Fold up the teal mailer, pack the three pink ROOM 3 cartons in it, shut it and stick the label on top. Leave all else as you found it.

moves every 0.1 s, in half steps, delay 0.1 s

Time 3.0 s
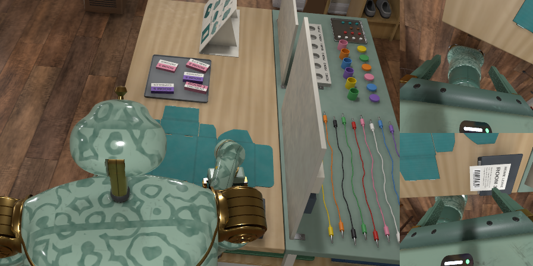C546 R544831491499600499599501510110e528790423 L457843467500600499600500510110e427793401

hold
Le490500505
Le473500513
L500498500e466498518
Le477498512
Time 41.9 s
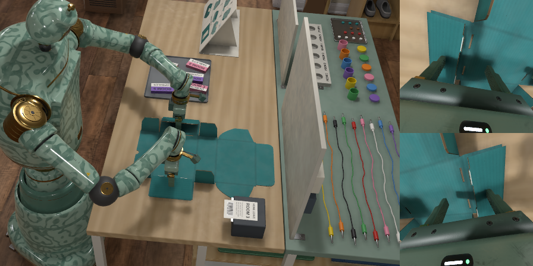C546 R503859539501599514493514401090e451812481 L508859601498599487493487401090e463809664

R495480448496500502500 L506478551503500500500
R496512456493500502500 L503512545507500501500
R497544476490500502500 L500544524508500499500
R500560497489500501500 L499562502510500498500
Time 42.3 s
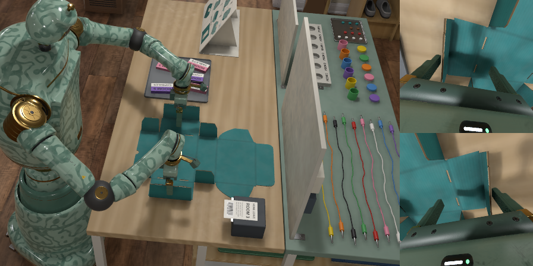C546 R502859529501600509493509401110e449809474 L508859611498600490493490401110e461807670

R499558513490500499500 L498560487510500498500
R501546520492500501500 L497546479508500499500
R502526523 L497524476506500500500
R501508520 L496508480
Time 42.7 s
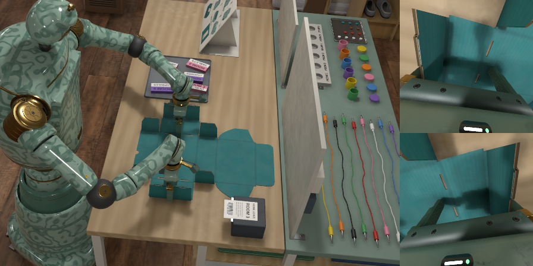C546 R503869532500600503493502400110e450813480 L508869608499600497493497400110e462811665

R500500518 L497500482
R498496517 L497496482
R499486520 L496486480492500501500
R499472523511498499500 L497470479489502501500
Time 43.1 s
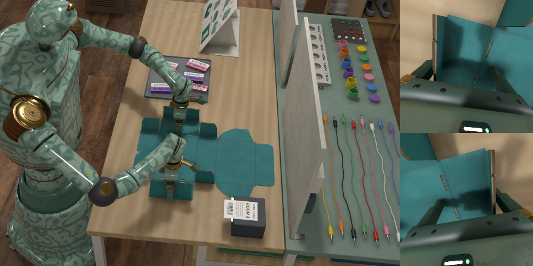C546 R503868532500600500493500400110e451813481 L508868608499600499493499400110e462811664

R498454527521498497500 L495452475480502501500
R498444533527500497500 L494444468472502502500
R500442540532500496500 L492444461468502504500
R499446547534498498500e491504492 L493446454465500504500
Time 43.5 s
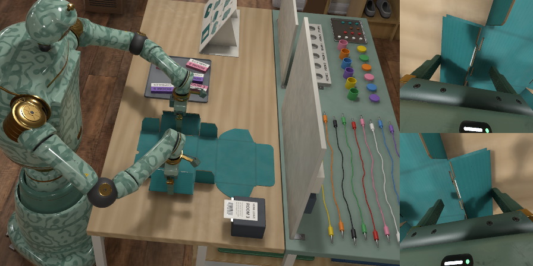C546 R503859534501599510492510401110e451810478 L508859606499599489493489401110e463808667

R499456552534498498500 L492456445468500504500e494510500
R500468555530498499500 L492468445470502503500
R500486543 L491488458
R499504528516500500500 L494504473
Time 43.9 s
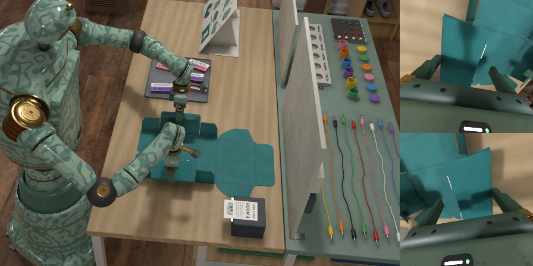C546 R504848542503597525494525403110e452808478 L508848598498597474493474404110e463806667

R498512517
hold
hold
R496528489500500503500 L498528511499500502500
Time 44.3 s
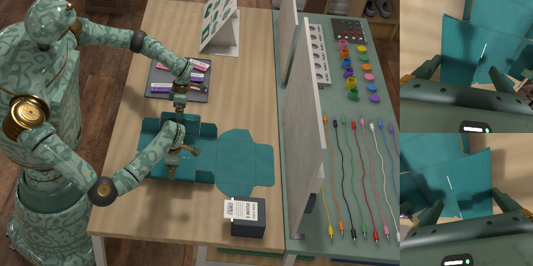C546 R504848542503597526493526404110e452808478 L508848598498597474493474404110e464806667

R493540465489500504500 L500540537511500502500
R493528454482500503500 L502528547518500500500
R494498455477500502500 L502496544523500498500
R495450469477500502500 L496446529524500497500
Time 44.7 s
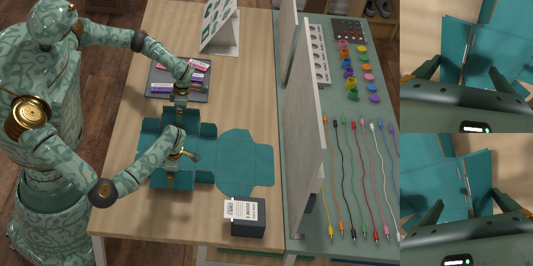C546 R503852533501599510493510401110e452806476 L508852607498599489492489401110e464804669

R501420490480496501490 L488414508521500497460
R514424502486472501500 L461420484514500496460
R526446510493444502500e526474531 L430448465505500494460
R542470515497422500500e523500547 L406474450501500493460
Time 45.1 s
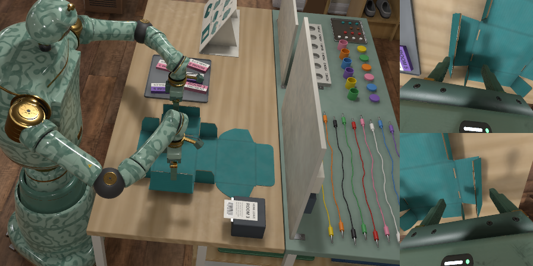C546 R506838533500600500514500401100e458796479 L501838604502600500492500400061e468793669

R552486519500412500500e522510557 L395490441500500494460
R556498517500408500500e520516562 L399504428498500493468
R559506514498408499500 L406512419498500493500
R559516511498408499500 L417518409498500496500e525514416
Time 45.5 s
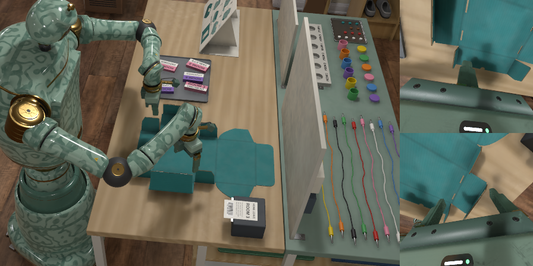C546 R517837537499600500572501431100e463798492 L480838590508600500493500400000e472792661

R560522507498410499500 L427524402498500496500e523520401
R557538505498414499500 L430530397498500496500e516520390
R551554505500424497500 L436532397497500495500e508520387
R534576503500454497500 L447538396492502493500e493538398
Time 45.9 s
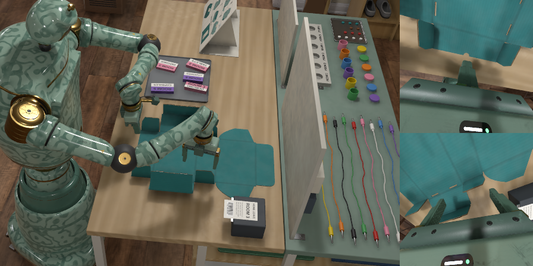C546 R528843538499600500598501479100e465799504 L467843571511599500493501400000e475794645

R520586501 L460548394488502495500e478558409
R510560498 L476558394484502497500
L485558402484502497500
L491538437489502498500
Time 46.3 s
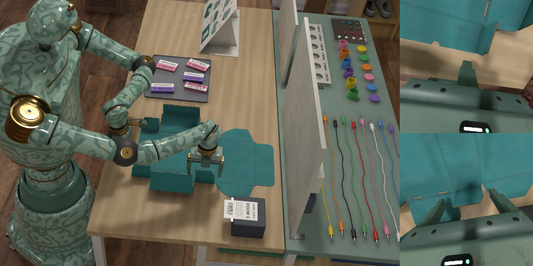C546 R532857538499600500600500493100e465801512 L460855547515598491491492401000e470808621

L497514476
hold
L502500501498500499500
L500500500
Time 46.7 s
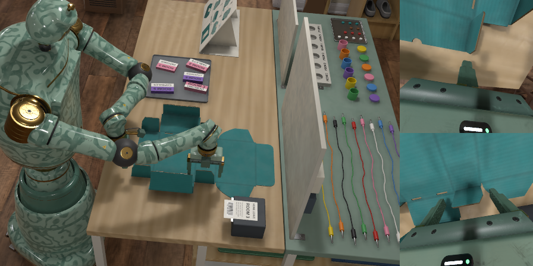C546 R532857538500600500600500493100e465801511 L460857544516598489491490401000e468810620

R497502500 L500502500
R490510502 L510512498
R483516501 L520520496498500499500
R482512500 L520512496
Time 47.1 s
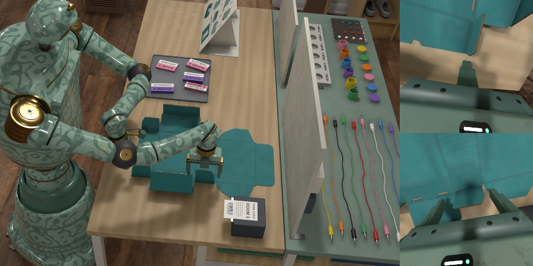C546 R530859538500600500600500493100e464803510 L462860543516598488491490401000e468811620

R484500500 L515500498
R482490503 L514488499
R479482503 L520478499500500497500
R477476502 L530472499500500494500
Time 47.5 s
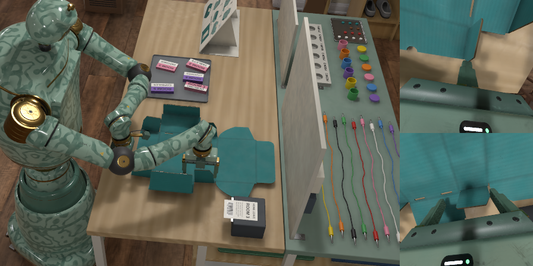C546 R527858538501600500600499493101e462806507 L464859543516598488490489401000e468811620

R475476502502498501492 L538470499501500490500
R475478502 L549472498499498483500e508486499
R473482503502500504482 L555476498498498477500e506492500
R473486503 L561486497498498472500
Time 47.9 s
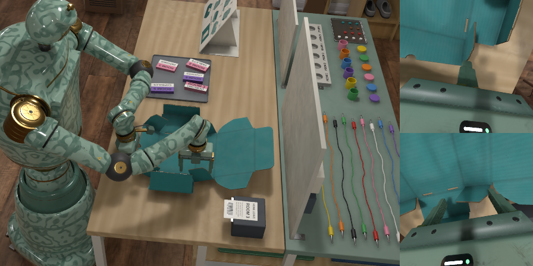C546 R523851539502600500600498493077e461808501 L473852542525596487489489401000e470806620

R472492502499500504483 L562494499498498469500
R469498502 L558502497499500470500
R466504502500500506492 L555506498499500470500
R462508504 L549510498499500470500
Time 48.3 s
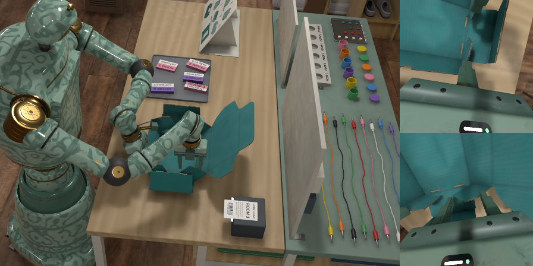C546 R517849539502600500600498493053e459809497 L484849541545588485487490401000e471806620

R459512504500500506507 L544516498498498472500
R452516503 L527516500499498483500
R451518502500500506522
R462518501
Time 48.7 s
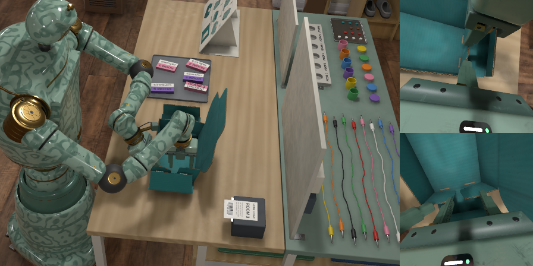C546 R509849540502600500600498493075e457811493 L490850540557581484487491401000e470807620

R479522500500500506491
R490522499
R494522500500500506496
hold
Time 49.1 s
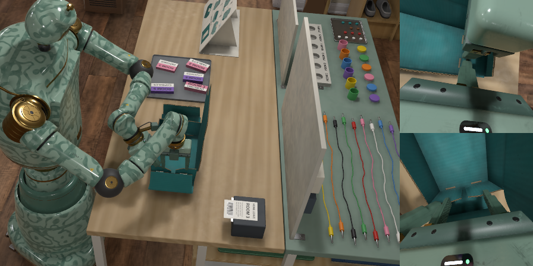C546 R505851540502600500600498493069e455812489 L490850541558580485487491401000e470807620

hold
hold
L480496504
L464478511503500503540
R498518499500500503497 L469464542510494501540
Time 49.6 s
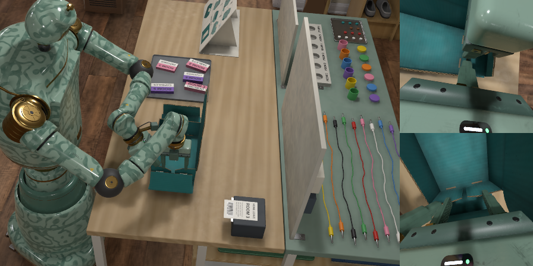C546 R505851540501600500600499493069e455812489 L489849541557581485487491401000e470807620

R498518499500500503494 L488464575517488502540
L511466600515490513540
L528464611510496525540
L535466612505500531540
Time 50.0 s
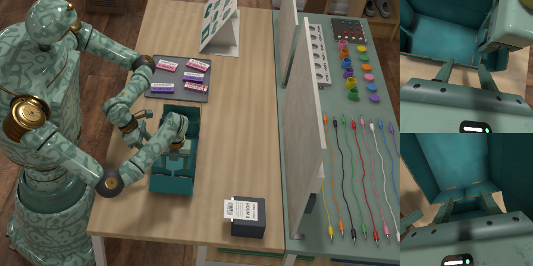C546 R505851540501600500600499493063e455813489 L486841558552585495492499400080e474802633

R500514500 L537470607504500532500
L540474604505500531500
L541476602502500531500
L544484602494500532500e471496594
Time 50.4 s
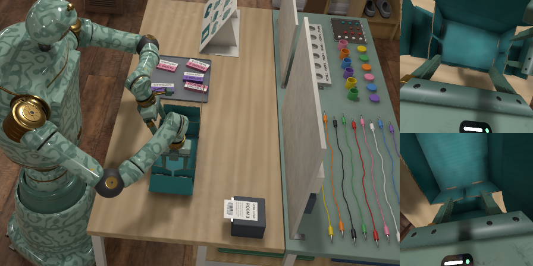C546 R505851540501600500600499493063e455813489 L492835577535594497492500400109e474797650

L545492600485502529500e460512592
L546500596481504528500e456516581
L547506592478504528500e459514565
L540524572481502525500
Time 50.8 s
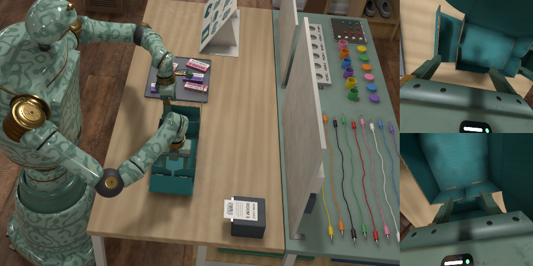C546 R505851540501600500600499493063e455812490 L502833599513598487491488401109e466798670

L531546553483502520500
L520572526485502511500
L510592506486500504500
L505604491489500501500
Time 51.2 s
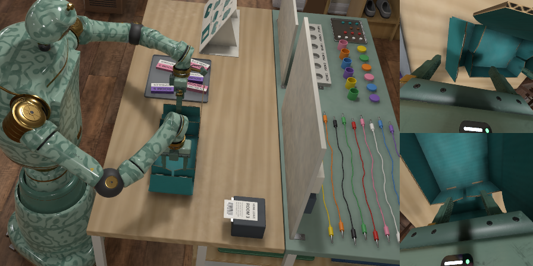C546 R505851540501600500600499493063e455812490 L508844611498596471493471405109e458807675

L502604486490500499500
L499568489
L500524494
hold
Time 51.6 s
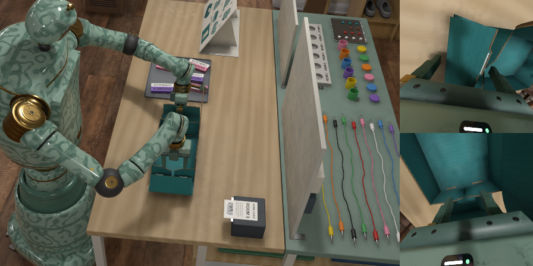C546 R505851540501600500600499493063e455812490 L508861609497594465493465406109e454814673

hold
hold
hold
hold
L504500498
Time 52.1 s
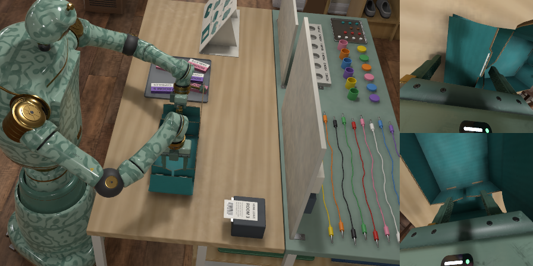C546 R505851540501600500600499493063e455812490 L508861609498594466493466406109e454815673

hold
hold
hold
L501500493
L500496484499502502500
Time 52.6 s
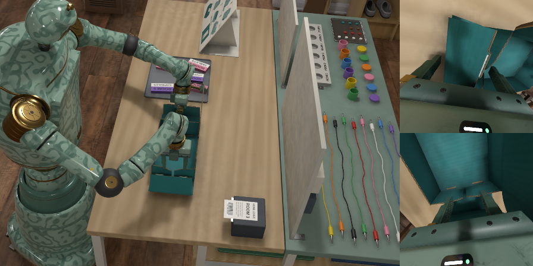C546 R505851540501600500600499493063e455812490 L509861609498594466493466406109e454815672

L500484482e509502487
L500474482
L500466476
L498464466496500502500
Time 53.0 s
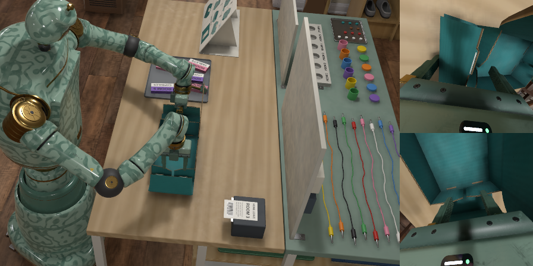C546 R505851540501600500600499493063e455812490 L509857605497594466492465406110e457814670

L497464460490500502500
L497468458486500501500
L499474459483500501500
L497478463482500503500
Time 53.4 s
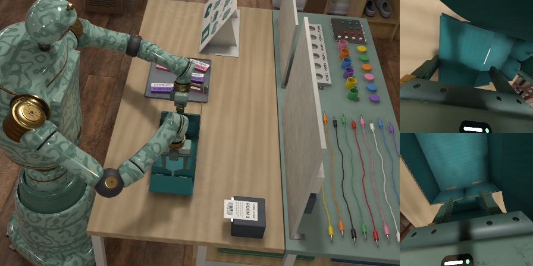C546 R505851540501600500600499493063e455812490 L508850597497591459493459409110e459813668

L498486469483500501500
L498494475486502501500
L501502490490500502500
L500508506496500502482
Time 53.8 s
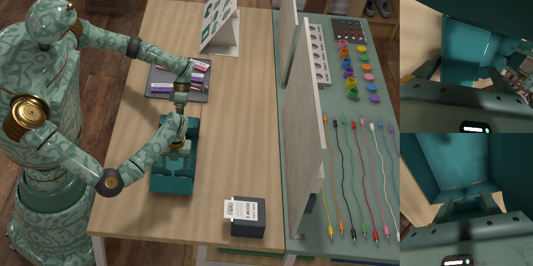C546 R505851540501600500600499493063e455812490 L508847591496586450493449414110e458814667

L501512514500500500500
L502512515503500500500
hold
hold
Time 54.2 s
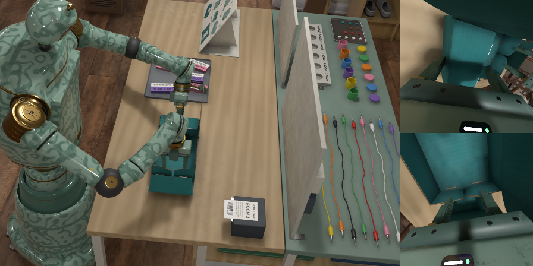C546 R505851540501600500600499493063e455812490 L508849594496586450493449414092e457815668

L501502498500500500484
hold
L500502497503500500500
L501514498514500499500
